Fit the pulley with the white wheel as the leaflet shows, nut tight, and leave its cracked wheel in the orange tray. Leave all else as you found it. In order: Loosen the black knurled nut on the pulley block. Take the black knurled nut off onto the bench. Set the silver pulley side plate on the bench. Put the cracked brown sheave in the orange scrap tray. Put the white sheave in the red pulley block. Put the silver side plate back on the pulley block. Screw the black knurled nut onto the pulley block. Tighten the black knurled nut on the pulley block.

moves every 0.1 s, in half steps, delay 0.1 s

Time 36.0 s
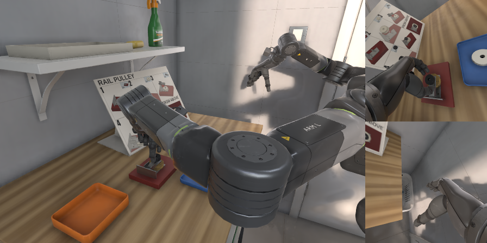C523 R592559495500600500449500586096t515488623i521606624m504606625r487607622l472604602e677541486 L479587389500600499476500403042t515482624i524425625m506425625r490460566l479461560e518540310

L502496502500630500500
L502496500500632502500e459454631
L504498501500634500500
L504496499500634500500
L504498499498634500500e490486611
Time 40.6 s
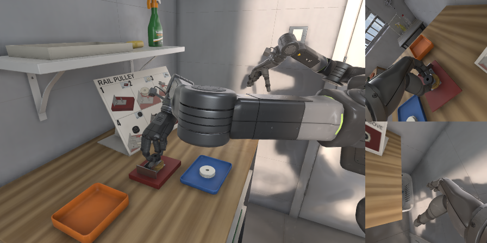C523 R592559495500600500449500586096t515488623i521606624m504606625r487607622l472604602e677541486 L479588389500600501544499590023t513472624i523434625m506434625r490457556l478458551e510530339

L502496498498416498500e500472555
L502496498498450498500
L502496498498476500500t505486496i499504499
hold
hold
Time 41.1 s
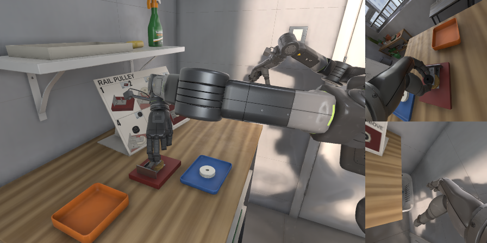C523 R592559495500600500449500586096t515488623i521606624m504606625r487607622l472604602e677541486 L479588389499600500496500600023t513472624i523433625m506433625r490457556l478458551e510527345

hold
L501496496500502498500t503493498i500503499m500503499
L501496496500504498500t500499500i500501500m500501500
L502496498500504498500t500501500i500499500m500499500
L502496498498508498500t500501500i500498500m500498500
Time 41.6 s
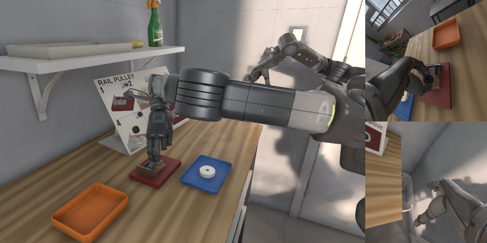C523 R592559495500600500449500586096t515488623i521606624m504606625r487607622l472604602e677541486 L479588389499600501497499600025t513473624i523433625m505433625r490457556l478458551e510527345

L502492498498528498500t500501500i500497500m500497500
L504488497498554498500t500502500i500497500m500497500e501494478
L504488497500586500500t501507500i500494500m500494500r500501502l500501501e507494452
L504492497500612500500t502507500r500502506l500501503e508504430
L504496499500628500500m501496500r500501505l500501503e513518409
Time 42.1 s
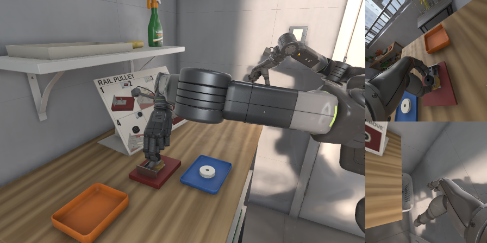C523 R592559495500600500449500586096t515488623i521606624m504606625r487607622l472604602e677541486 L479587389500600500529500596033t513477624i523428625m505429625r490457556l478459551e510526340

L504498499500632500500t501502500r500501503l501501506
L504498501500632500500r500500502l500500503
L504498499500630500500r500500502l500500503
L502498500500632500500r500500502l500500502
L502498498502632500500r500500502
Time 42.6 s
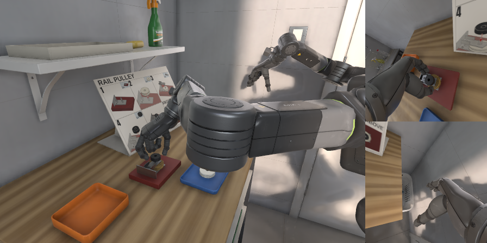C523 R592559495500600500449500586096t515488623i521606624m504606625r487607622l472604602e677541486 L479587389501600500598499521042t515482624i523425625m506425625r490459562l478460557e515535316

L502498498502624502500r500500502
L502496498502614502500r500500502e538530444
L500496498502606500500l501501501
L500496498502602500500r500501501
L500498498502600498500
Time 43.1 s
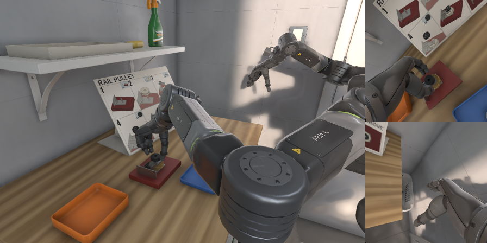C523 R592558495500600500449500586096t515488623i521606624m504606625r487607622l472604602e677541486 L480587389500600499570499429042t515482624i523425625m506425625r490459565l478460559e525546299

L500496500502602498500
L500496500502604500500
L502496500502610500500
L502496498502616500500
L502496500500624500500
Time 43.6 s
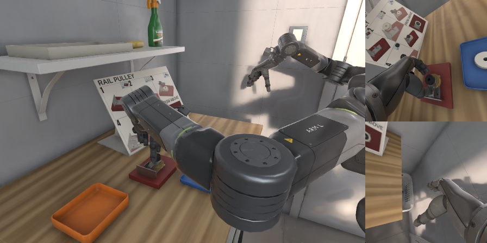C523 R592559495500600500449500586096t515488623i521606624m504606625r487607622l472604602e677541486 L479587389500600499493499400042t515482624i523425625m506425625r490460566l479461560e521542304

L502496500500628500500
L504498501500632500500
L504498501500634500500e465466635
L504498501500634500500
L502494500498634500500
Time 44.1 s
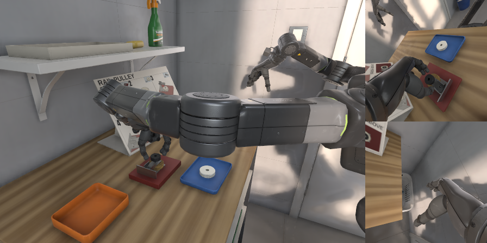C523 R592559495500600500449500586096t515488623i521606624m504606625r487607622l472604602e677541486 L479587389500600501406500466042t515482624i523425625m506425625r490460566l479461560e510531336

L504498497498626500500e494486594
L504504497498606500500e498484569
L504506497498576500500
L502502498498542500500
L502500498
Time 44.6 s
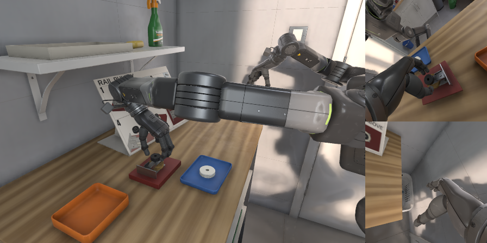C523 R592559495500600500449500586096t515488623i521606624m504606625r487607622l472604602e677541486 L479588389501600501411500545042t515482624i523425625m506425625r490460566l479461560e510529349

hold
hold
hold
L502496500500498502500t500496500i500503500m500504500e499496506
L502496500500496502500t500490500i500509500m500510500e501494504
L504496499500494500500t500492500m500508500
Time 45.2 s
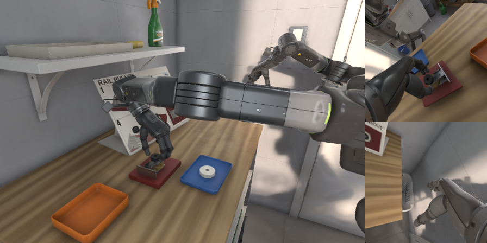C523 R592559495500600500449500586096t515488623i521606624m504606625r487607622l472604602e677541486 L479588389500600500414500551041t515481624i523425625m506425625r490460566l479461560e510529350

L504498499500494500500t501496500i500501500m500501500l500500499
L502498500500494500500t501492498i500502499m500502499r500500498l500500498
L502498500500492500500t501487497i500504499m500505498r500500497l501500497
L504498497500474500500r500500497
L504496497500452500500t501488497i499506499m499506498r500500497l501499497
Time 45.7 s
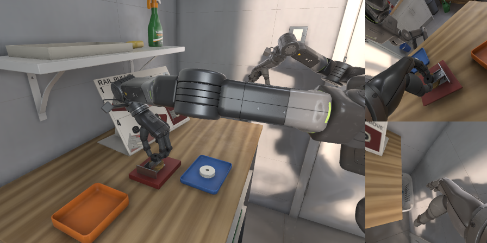C523 R592559495500600500449500586096t515488623i521606624m504606625r487607622l472604602e677541486 L479588389500600500411500546025t515473624i523432625m507432625r490460564l479461558e510528350

L504496497500420500500t501488497m499507498r500500497
L504496499500396500500t502487497r500500497l500500498e501510439
L504496499500382500500r500500497l500500498
L504498499500378500500l500500498
L502498500500376500500
